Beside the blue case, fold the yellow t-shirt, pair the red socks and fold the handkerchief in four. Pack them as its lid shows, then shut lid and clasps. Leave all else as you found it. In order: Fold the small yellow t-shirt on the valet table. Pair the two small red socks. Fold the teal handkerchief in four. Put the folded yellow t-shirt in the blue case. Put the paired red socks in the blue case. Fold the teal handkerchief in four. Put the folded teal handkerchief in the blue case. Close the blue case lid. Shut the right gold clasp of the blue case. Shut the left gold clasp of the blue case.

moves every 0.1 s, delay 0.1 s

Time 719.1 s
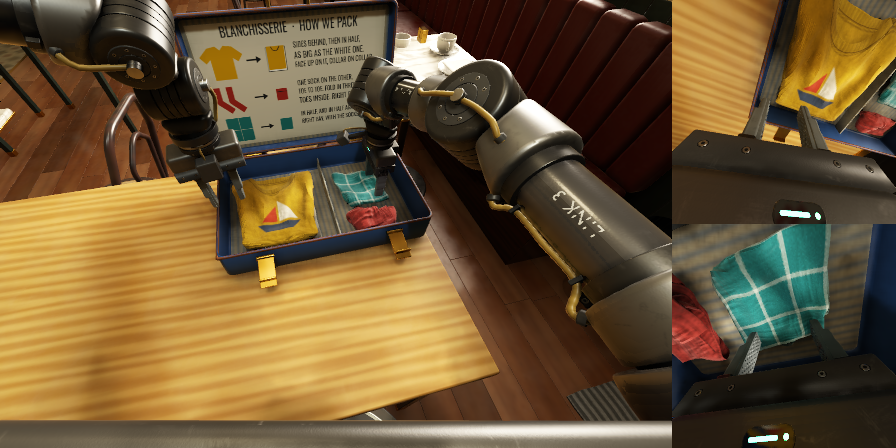C552 R526635393500600500477500597070e544549333 L449603351505600500593495536040e397511318 E500552

hold
hold
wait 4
R501500499
hold
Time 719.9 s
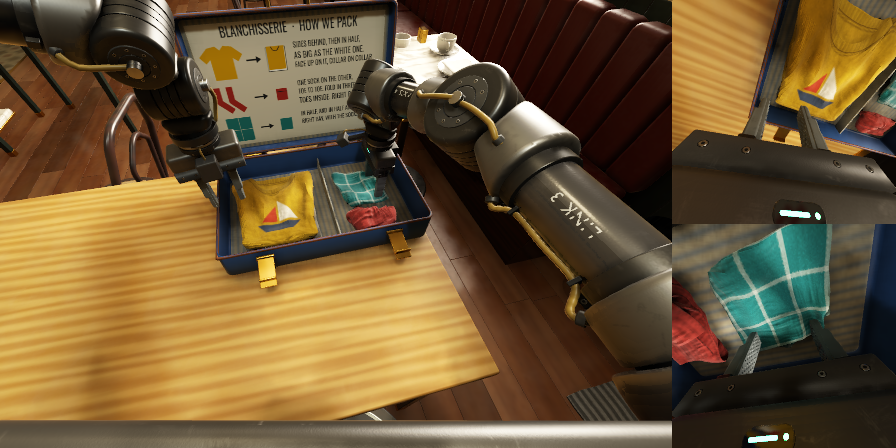C552 R526636393500600500477500597070e544550333 L449603351505600500593495536040e397511318 E500552

hold
R500500500
hold
R500503500
R500505500
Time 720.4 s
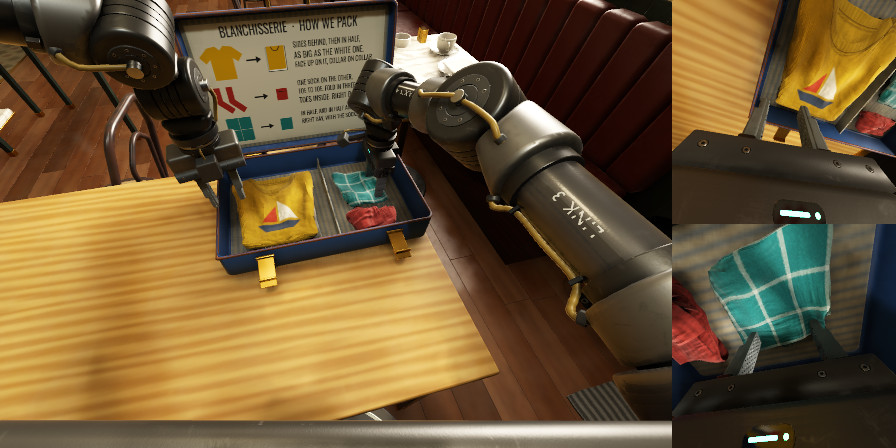C552 R526636393500600500478500597070e544550333 L449603351505600500593495536040e397511318 E500552

R500506500
R500506499500500500500
R500505499
hold
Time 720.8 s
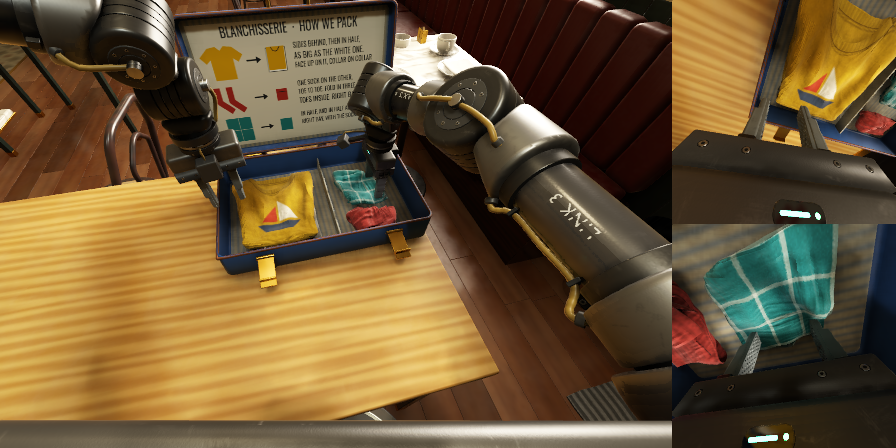C552 R526637393500600500478500597070e544551333 L449603351505600500593495536040e397511319 E500552

R500506499
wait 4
R500507499
hold
R500506499
hold
hold
hold
R500503500
R500499500
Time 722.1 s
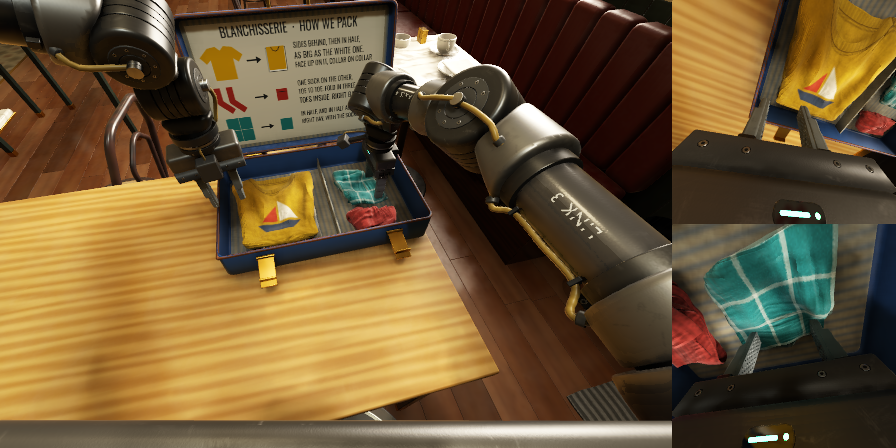C552 R526637393500600500478500597070e544551333 L449603351505600500593495536040e397511319 E500552

R500493500
R500486499
R499479499501500501500
R498475499504500501500
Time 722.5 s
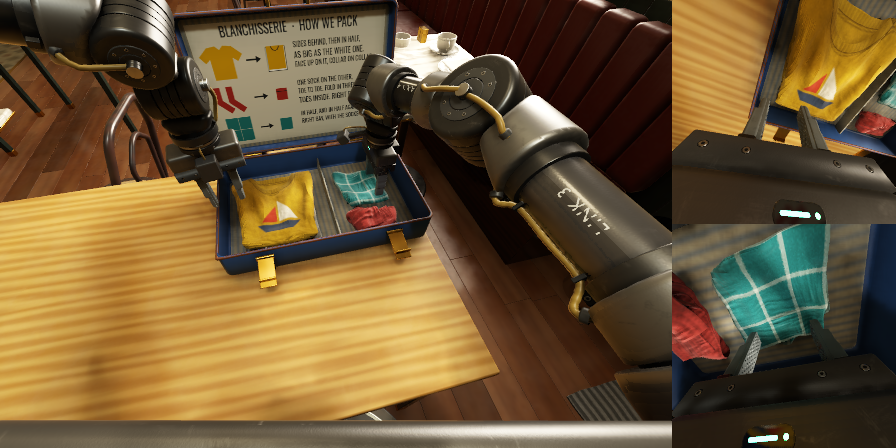C552 R526633393500600500478500597070e545548333 L449603350505600500593495536040e397511318 E500552

R497471498506500501500
R496467497508500502500
R493465495509500503500
R492463494510500503500
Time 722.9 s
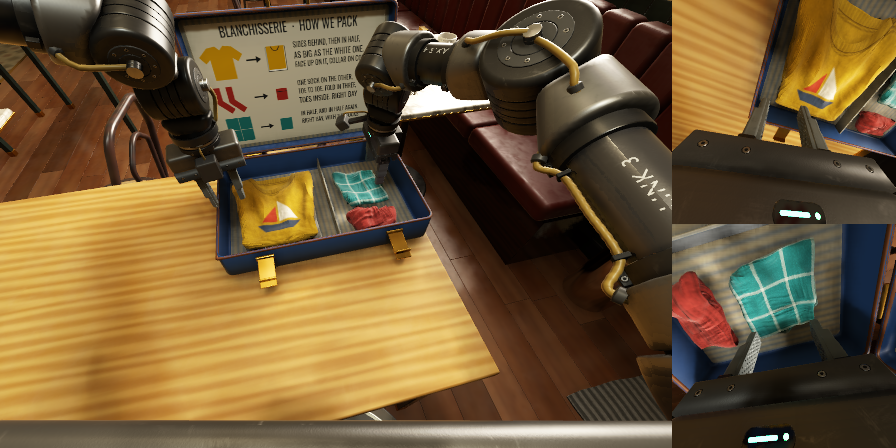C552 R525621392498600510478490597070e555536333 L449603350505600500593495536040e397511318 E500552

R492467493509500502500
R493473494509500502500
R496485496
R499494498502500501500
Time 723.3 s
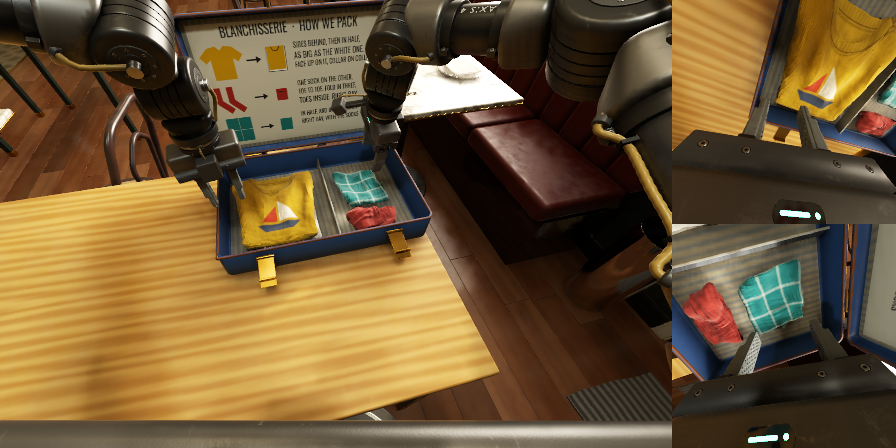C552 R521608390495597523478476595070e566524332 L449603351505600500593495536040e397511319 E500552

R500500500
hold
hold
hold
E502492
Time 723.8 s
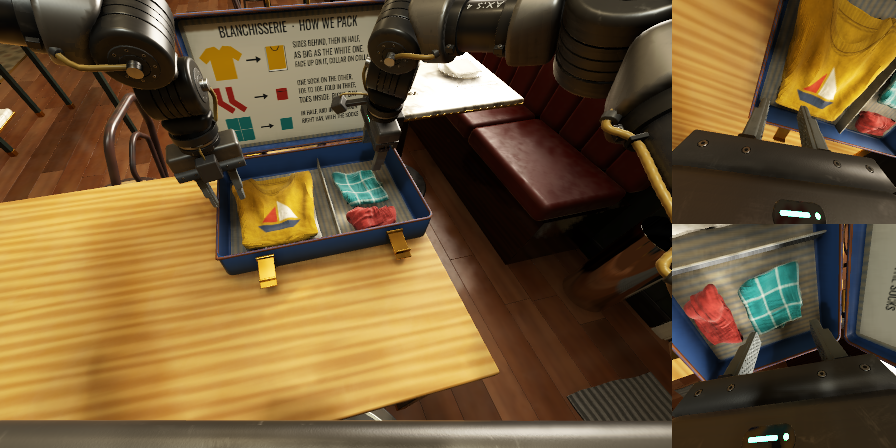C552 R521608390494597523478476595070e567523331 L449603350505600500593495536040e397511318 E500552

E507471
E513447
E516436
E513446
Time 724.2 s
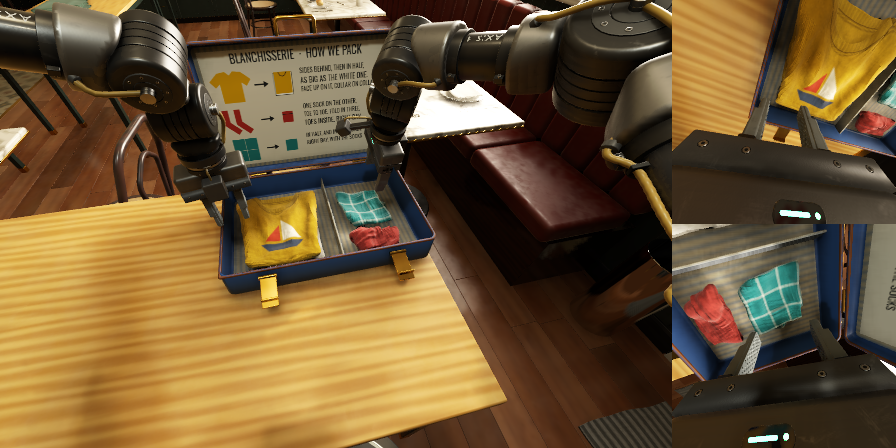C545 R526610387495597523481476595070e570525327 L452605350505600500594495533040e399513320 E502545

hold
hold
hold
hold
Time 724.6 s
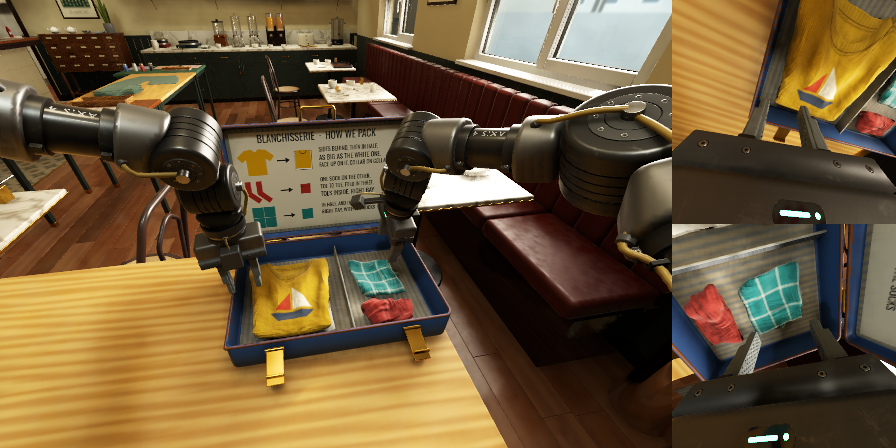C536 R531612385496597524485476596070e573528323 L456608350505600500595495529040e403515322 E504536

hold
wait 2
R500497500 L500497500
R500490500e500492500 L500490500e500491500
R500481500e500483500 L500481500e500482500
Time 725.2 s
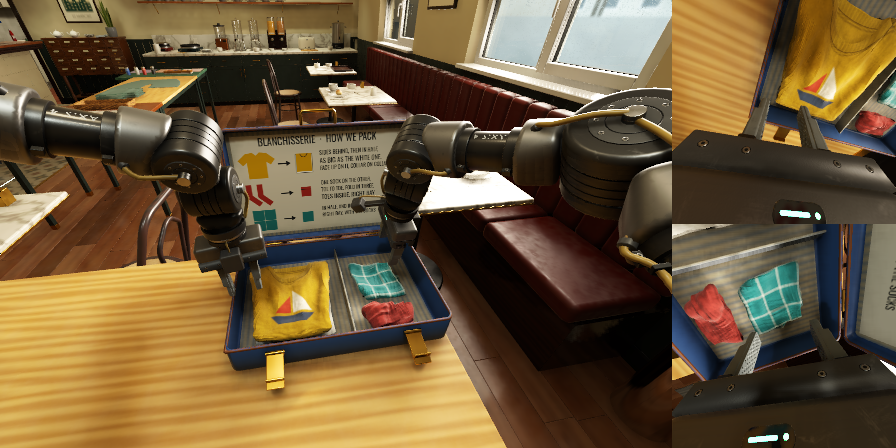C536 R531612384496597524485476596070e573528323 L456607350505600500595495529040e403515322 E504536

R500475499e500477500 L500475499e500476499
R500474499e500477500 L500475499e500476499
R500476499e500478500 L500477500e500478500
R500481500e499480501 L500481500e500480501
